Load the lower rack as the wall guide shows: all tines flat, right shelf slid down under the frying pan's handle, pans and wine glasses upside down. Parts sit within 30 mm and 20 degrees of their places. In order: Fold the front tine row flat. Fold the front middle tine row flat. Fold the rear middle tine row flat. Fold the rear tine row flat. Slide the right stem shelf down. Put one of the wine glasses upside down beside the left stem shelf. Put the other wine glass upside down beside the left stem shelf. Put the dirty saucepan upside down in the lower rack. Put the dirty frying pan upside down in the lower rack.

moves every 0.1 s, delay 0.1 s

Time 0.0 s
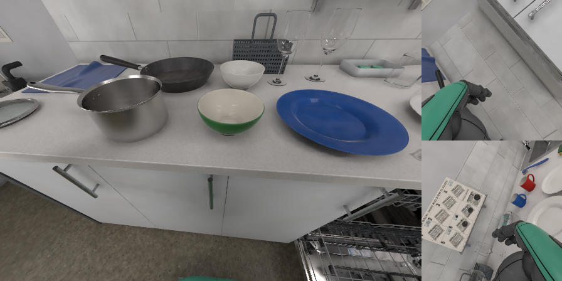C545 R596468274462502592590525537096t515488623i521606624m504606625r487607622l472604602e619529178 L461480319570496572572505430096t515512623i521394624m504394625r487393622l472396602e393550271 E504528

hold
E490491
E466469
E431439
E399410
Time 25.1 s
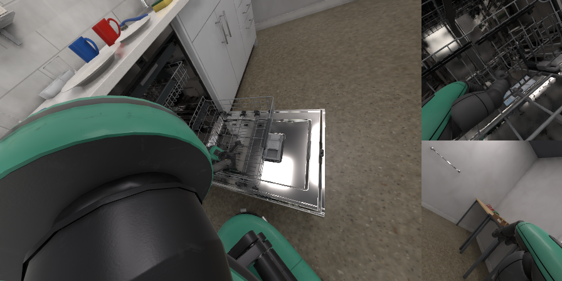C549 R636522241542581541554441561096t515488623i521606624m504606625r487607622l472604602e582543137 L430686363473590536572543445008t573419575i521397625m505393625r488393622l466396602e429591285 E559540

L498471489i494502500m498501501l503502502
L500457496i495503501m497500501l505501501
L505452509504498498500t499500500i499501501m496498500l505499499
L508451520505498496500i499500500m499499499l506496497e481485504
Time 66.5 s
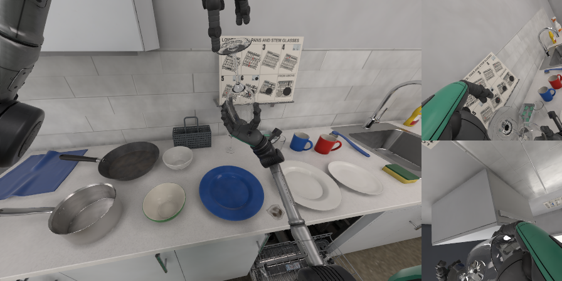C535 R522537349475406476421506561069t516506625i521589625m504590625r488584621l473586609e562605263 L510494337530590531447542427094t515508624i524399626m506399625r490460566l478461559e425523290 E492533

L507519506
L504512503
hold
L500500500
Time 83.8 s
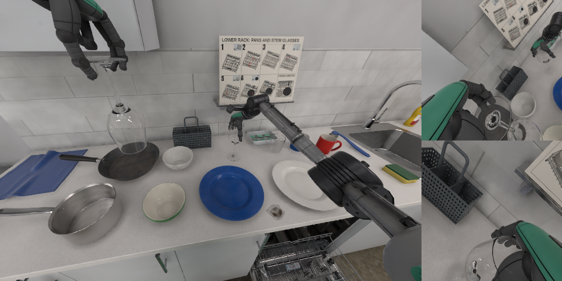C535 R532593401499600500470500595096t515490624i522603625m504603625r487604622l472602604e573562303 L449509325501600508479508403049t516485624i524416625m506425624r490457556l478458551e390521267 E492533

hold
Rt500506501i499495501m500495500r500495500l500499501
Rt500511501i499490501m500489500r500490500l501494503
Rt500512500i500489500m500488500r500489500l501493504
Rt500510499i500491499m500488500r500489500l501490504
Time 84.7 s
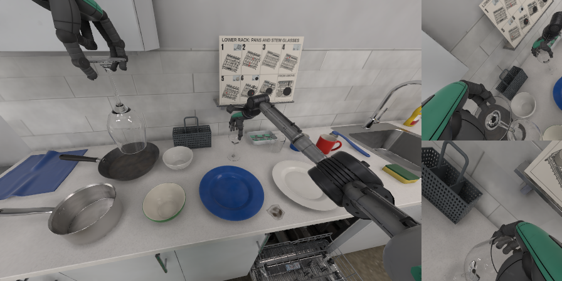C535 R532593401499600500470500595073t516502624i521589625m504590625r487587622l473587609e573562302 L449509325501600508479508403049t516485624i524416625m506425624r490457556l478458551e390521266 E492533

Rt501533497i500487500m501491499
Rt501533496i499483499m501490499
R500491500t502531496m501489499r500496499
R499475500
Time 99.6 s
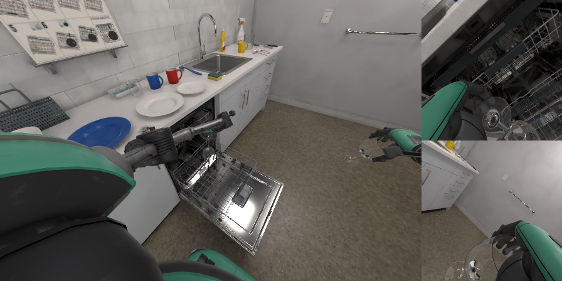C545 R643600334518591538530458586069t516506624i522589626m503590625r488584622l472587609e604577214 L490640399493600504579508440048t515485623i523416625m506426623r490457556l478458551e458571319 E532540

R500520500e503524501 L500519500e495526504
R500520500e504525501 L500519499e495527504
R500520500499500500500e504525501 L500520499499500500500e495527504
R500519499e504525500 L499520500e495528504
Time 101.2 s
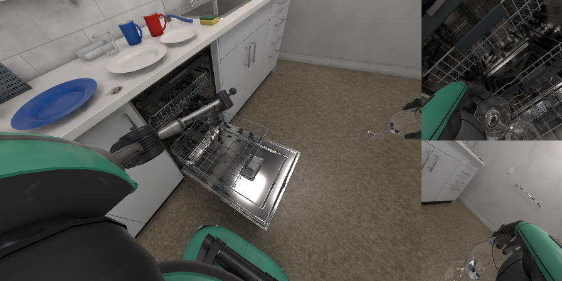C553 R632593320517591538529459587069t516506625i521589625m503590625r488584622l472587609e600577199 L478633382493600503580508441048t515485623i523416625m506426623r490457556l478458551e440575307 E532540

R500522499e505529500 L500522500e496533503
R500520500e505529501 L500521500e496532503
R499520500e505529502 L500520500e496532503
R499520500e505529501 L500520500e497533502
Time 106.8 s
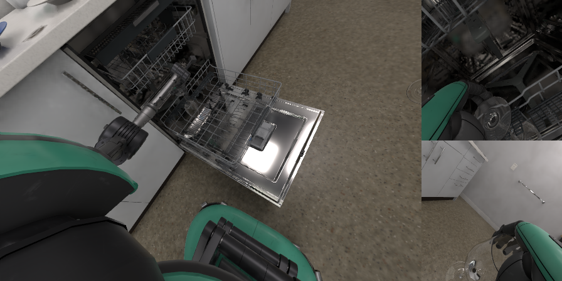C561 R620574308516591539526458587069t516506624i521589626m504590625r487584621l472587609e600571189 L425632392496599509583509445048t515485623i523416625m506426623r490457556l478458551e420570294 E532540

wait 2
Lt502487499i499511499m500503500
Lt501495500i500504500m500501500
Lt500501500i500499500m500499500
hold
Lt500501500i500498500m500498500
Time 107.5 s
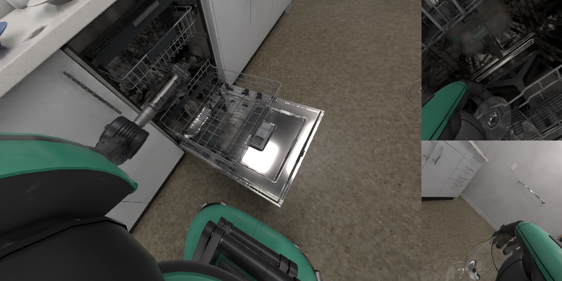C561 R620574308516591539526458587069t516506624i521589626m504590625r487584621l472587609e600571189 L425633392495599509583509445052t515487623i523415625m506425624r490457556l478458551e421570294 E532540

Lt500501500i500498500m500498500
Lt500504500i500495500m500494500r500500501l500501501
Lt500511501i500490500m500486501r500502504l501502503
Lt500516501i500486500m500481501r500501503l501502506
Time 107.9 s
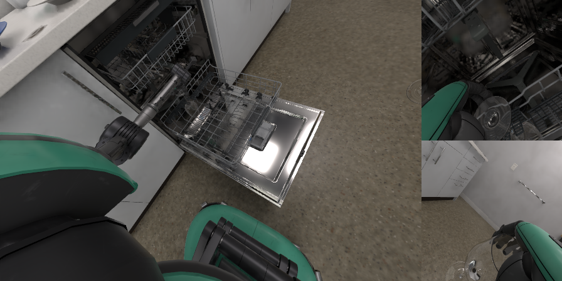C561 R620574308516591539526458587069t516506624i521589626m504590625r487584621l472587609e600571189 L425633392495599509583509445060t515490623i524411625m506420624r490457557l478458551e421570294 E532540

Lt500514500i500491500m500483501r500502506l500501503
Lt500508500i500496500r500500504l501502503
Li500501500r500500504l501501503
Li500501500m500498500r500500502l501501503
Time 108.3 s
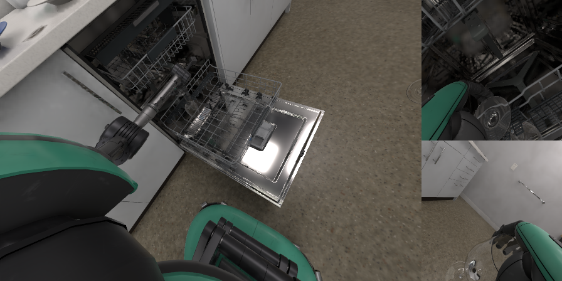C561 R620574308516591539526458587069t516506624i521589626m504590625r487584621l472587609e600571189 L425633392495599509583510445091t515506624i524399625m506401625r490459563l479461556e421570294 E532540

Lr500500502
R499499500500500501500 L500498499l500500501
R496496500500497509500 L501486499r500500501
R492492500500495519500 L502473498r500501501
R490488500500493525500 L510465493
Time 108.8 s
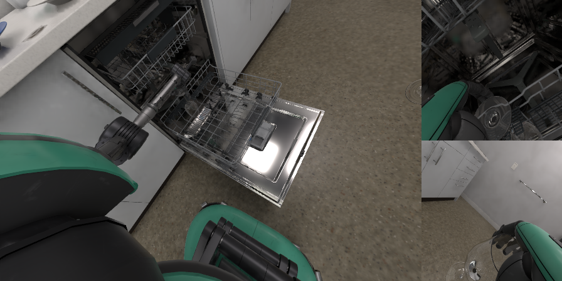C561 R619574308511591539526459587069t516506624i521589626m504590625r487584621l472587609e600570189 L425631392495599509583509445091t515507624i524400625m506400625r490459565l479461559e420570294 E532540

R488489501499492527500 L520466487
R488490502499492527500 L533465484500503500500e493497498
R488490501500493527500 L544464484501506500500e497497501
R488490501500493527500 L550461493502511499500
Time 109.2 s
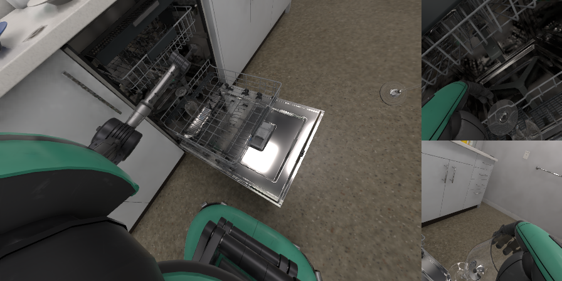C561 R613571308474589537530471591069t515506624i521589626m504590625r487585621l472587609e601569193 L433617388495599510582510444092t515507624i524400625m506400625r490460566l479461559e416569292 E532540

R488491501500492527500 L552458505502516499500
R489492502499492527500 L552456511503520499500
R488492502499493527500 L552455511504520499500
R487493502499493527500 L551454506504519499500
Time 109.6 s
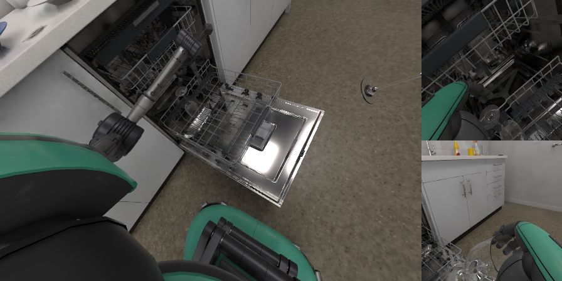C561 R607567309439572532529483594069t515506624i521589626m504590625r487585621l472587609e600570199 L453600388498599514569512429092t515507624i524400625m506400625r490460566l479461559e419567296 E532540

R487493502500493527500 L551453501504518499500
R487494502499492527500 L550454497503518499500
R487493502499492527500 L550454496503518499500e517488514
R486493502499493527500 L549453493504518499500e517487514
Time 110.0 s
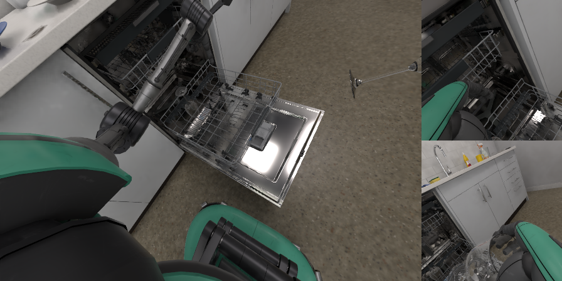C561 R600563310413544524524495597069t515506624i521589626m504591625r487585621l472587609e597572206 L474582390503598519549516414092t515507624i524400625m506400625r490460566l479461559e426564301 E532540

R486495501499493527500 L548453488504517499500e518488512
R485495502499492527500 L547454483503517499500e519490511
R485494502500492527500 L547453480503517499500e520489511
R484495502500493527500t502527497m500490500r501497501 L546454478504517499500e522488510
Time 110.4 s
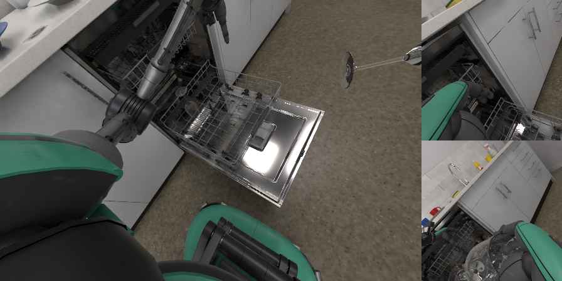C561 R594560310401508513514504599069t515506624i521589626m504591625r487585621l472587609e592574212 L494563385509597523526520406092t515507624i524400625m506400625r490460566l479461559e433559307 E532540

R484495502499493528500 L544454476504517499500e523486510
R483494502499492527500 L543455471503517499500
R483495502499492527500 L540457467503517499500
R483494502499493527500 L539457463503517499500
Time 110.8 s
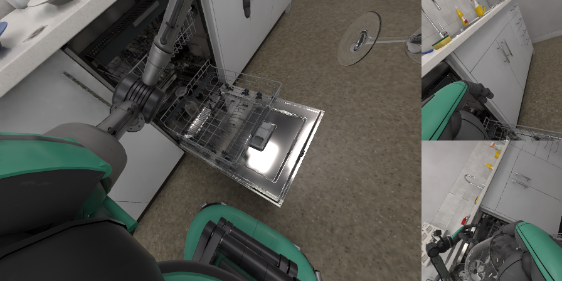C561 R587556311405470503501507600069t515506624i521589626m503591626r487585622l472587609e584579217 L513544375515596525504524403092t515507624i524400625m506400625r490460566l479461559e443554311 E532540

R482494501499493527500e477513503 L537457461503517499500
R481493501499492527500e479511499 L536458459503517500500
R481494502499492528500e476512499 L534460457504518500500
R481494502499493528500 L532463453504518499500
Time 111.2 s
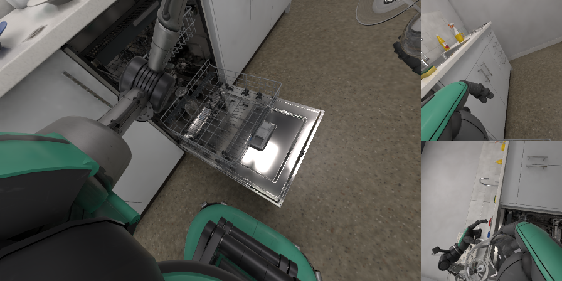C561 R581552311423437495488507599069t515506624i521589626m503591626r487585622l472587609e575584218 L529527360521595525481529406092t515507624i524400625m506400625r490460566l479461559e453548313 E532540

R480494502499493527500 L529466449503519499500
R480493501500492527500 L527466447503519499500
R481492501500493526500e468509498 L526467446504519499500e522482499
R487495501499495517500 L523470443504520499500
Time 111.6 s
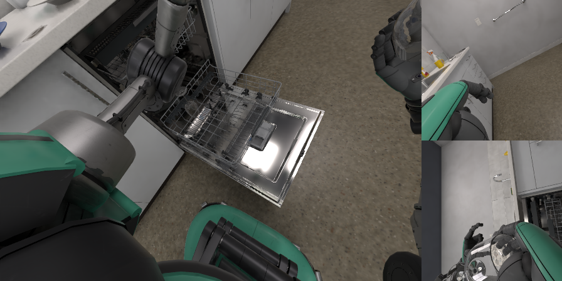C561 R574549312453412489476501597069t515506624i521589626m503591626r487585622l472587609e562589218 L542513339528593523457534416092t515507624i524400625m506400625r490460566l479461559e463541313 E532540

R494497500499498507500 L520473440504521499500
L518476439504521499500e514480499
L516477441503521499500e504472503
L510484460502514500500e499477503
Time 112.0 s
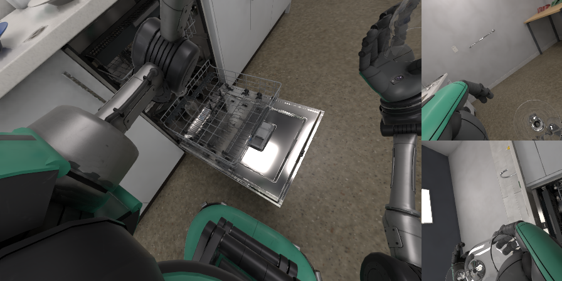C561 R571547312468406488472497596069t515506624i521589626m503591626r487585622l472587609e556591217 L551502315535591520436539434092t515507624i524400625m506400625r490460566l479461559e470535312 E532540

Le499490501
hold
R500500500 L499501501
L500501500t500501500i500499500m500499500
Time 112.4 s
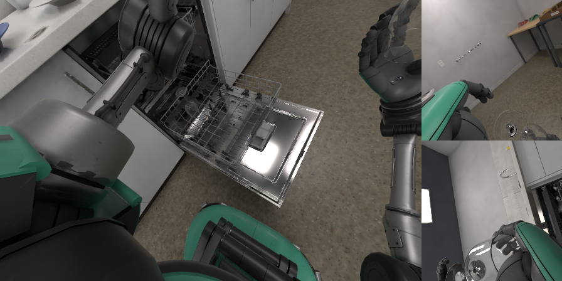C561 R572547312468406488472497596069t515506624i521589626m503591626r487585622l472587609e557591217 L554498305537591517428540443092t515507624i524400625m506400625r490460566l479461559e471529313 E532540

Rt502528497m500490499 L502510501500501499500
L504522504500501498500
L506528505
L508525504
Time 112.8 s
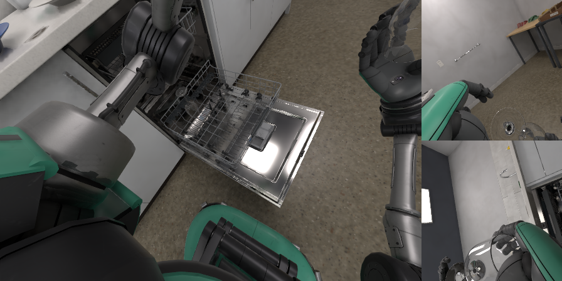C561 R572547312468406488472497596069t516506624i521589626m503590626r487584622l472587609e557591217 L554502306539591517428541444094t515508624i524399625m506399625r490460566l479461559e469533313 E532540

L508521503500500499500
L508519503
L505513502
hold
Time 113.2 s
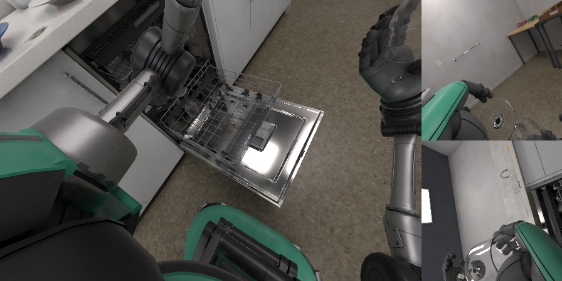C561 R572547312468406488472497596069t516506624i521589626m503590626r487584622l472587609e557591217 L558512308540590517429542444093t515508624i524399625m506399625r490460566l479461559e467540313 E532540

hold
hold
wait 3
Rt500528497m501490499
hold
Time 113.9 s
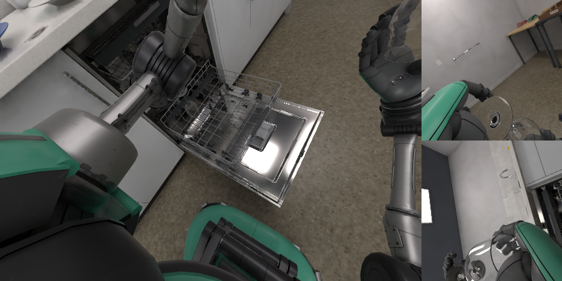C561 R572547312468406488472497596069t516506624i521589626m503590626r487584622l472587609e557590217 L558513308540590517429542444093t515508624i524399625m506399625r490460566l479461559e467540312 E532540

hold
Lt500494500i500506500m500506500
Lt500489500i500511500m500511500
Lt500488500i500512500m500513500
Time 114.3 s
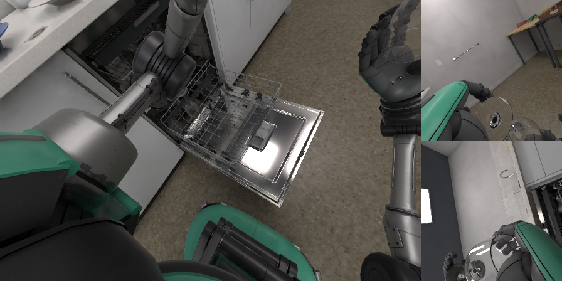C561 R572547312468406488472497596069t515506624i521589626m503590626r487584622l472587609e557590217 L558513308540590517429542444086t515504625i524403625m506402625r490460566l479461559e467540312 E532540

Lt500489500i500512500m500512500
Lt500488500i500512500m500512500
Lt500488500i500512500m500512500
Lt500499500i500501500m499500500
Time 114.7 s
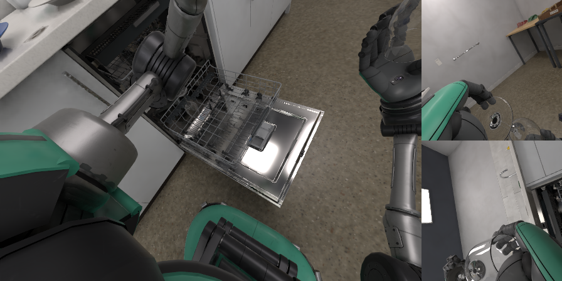C561 R572547312468406488472497596069t515506624i521589626m503590626r487584622l472587609e557590217 L558513308540590517429542444057t515491624i524417625m506419625r490460566l479461559e467540312 E532540

Lt501493500i499503500m500499500r500500498l500499499
Rt501529496i500484499 Lt501485499i499507500m500502499r500500497l501500497
Lt501482498i499509499m500506498r500500497l501499497
Lt501482498i499513499m500508499r500500497
